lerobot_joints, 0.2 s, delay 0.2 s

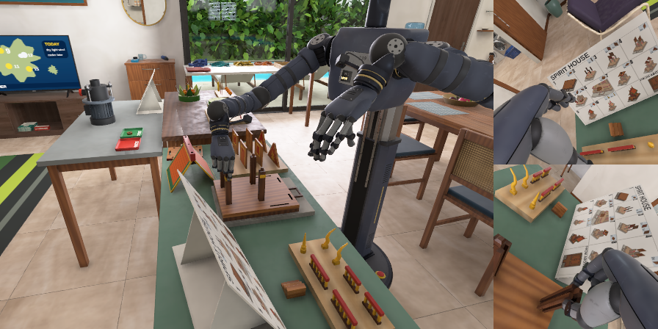R joints 53 15 -48 62 69 -66 -45, 630 -36 164, 3 1 -100, 31 95 2, 6, tips 17 31 124, 17 60 125, 6 45 63, -10 43 56, -22 42 51. L joints 73 67 -60 111 64 -78 42, 549 320 382, 0 0 -100, -100 0 0, 96, tips 15 12 123, 21 -106 124, 4 -106 125, -13 -107 122, -28 -104 102. Torso joints 765. Base. Camera 1028 725 632, -47 -76 -44, -85 52 1
{"right_j1.pos": 52.7, "right_j2.pos": 14.5, "right_j3.pos": -47.8, "right_j4.pos": 62.5, "right_j5.pos": 69.1, "right_j6.pos": -66.4, "right_j7.pos": -44.9, "right_grip.pos": 6, "right_thumb_x.pos": 16.5, "right_thumb_y.pos": 31.3, "right_thumb_z.pos": 123.8, "right_index_x.pos": 16.9, "right_index_y.pos": 60.0, "right_index_z.pos": 125.2, "right_middle_x.pos": 6.5, "right_middle_y.pos": 44.9, "right_middle_z.pos": 63.0, "right_ring_x.pos": -9.7, "right_ring_y.pos": 43.0, "right_ring_z.pos": 56.0, "right_little_x.pos": -22.0, "right_little_y.pos": 42.1, "right_little_z.pos": 50.8, "left_j1.pos": 73.0, "left_j2.pos": 66.9, "left_j3.pos": -59.6, "left_j4.pos": 111.4, "left_j5.pos": 64.5, "left_j6.pos": -78.1, "left_j7.pos": 41.7, "left_grip.pos": 100, "left_thumb_x.pos": 15.1, "left_thumb_y.pos": 12.0, "left_thumb_z.pos": 123.1, "left_index_x.pos": 21.1, "left_index_y.pos": -105.7, "left_index_z.pos": 124.2, "left_middle_x.pos": 4.0, "left_middle_y.pos": -106.2, "left_middle_z.pos": 125.3, "left_ring_x.pos": -12.5, "left_ring_y.pos": -106.9, "left_ring_z.pos": 121.5, "left_little_x.pos": -28.1, "left_little_y.pos": -104.4, "left_little_z.pos": 102.2, "t1.pos": 764.8, "forward.pos": 0.0, "left.pos": 0.0, "turn_left.pos": 0.0}

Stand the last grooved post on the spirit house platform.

{"right_j1.pos": 52.4, "right_j2.pos": 14.4, "right_j3.pos": -47.8, "right_j4.pos": 62.0, "right_j5.pos": 69.0, "right_j6.pos": -66.1, "right_j7.pos": -45.3, "right_grip.pos": 4, "right_thumb_x.pos": 16.6, "right_thumb_y.pos": 30.2, "right_thumb_z.pos": 123.7, "right_index_x.pos": 16.8, "right_index_y.pos": 61.1, "right_index_z.pos": 125.2, "right_middle_x.pos": 6.5, "right_middle_y.pos": 45.0, "right_middle_z.pos": 63.0, "right_ring_x.pos": -9.9, "right_ring_y.pos": 42.4, "right_ring_z.pos": 55.8, "right_little_x.pos": -21.6, "right_little_y.pos": 42.1, "right_little_z.pos": 50.7, "left_j1.pos": 73.0, "left_j2.pos": 66.9, "left_j3.pos": -59.7, "left_j4.pos": 111.4, "left_j5.pos": 64.5, "left_j6.pos": -78.1, "left_j7.pos": 41.7, "left_grip.pos": 100, "left_thumb_x.pos": 15.1, "left_thumb_y.pos": 12.0, "left_thumb_z.pos": 123.1, "left_index_x.pos": 21.1, "left_index_y.pos": -105.7, "left_index_z.pos": 124.2, "left_middle_x.pos": 4.0, "left_middle_y.pos": -106.2, "left_middle_z.pos": 125.3, "left_ring_x.pos": -12.5, "left_ring_y.pos": -106.9, "left_ring_z.pos": 121.6, "left_little_x.pos": -28.1, "left_little_y.pos": -104.4, "left_little_z.pos": 102.2, "t1.pos": 764.8, "forward.pos": -0.1, "left.pos": 0.0, "turn_left.pos": 0.0}
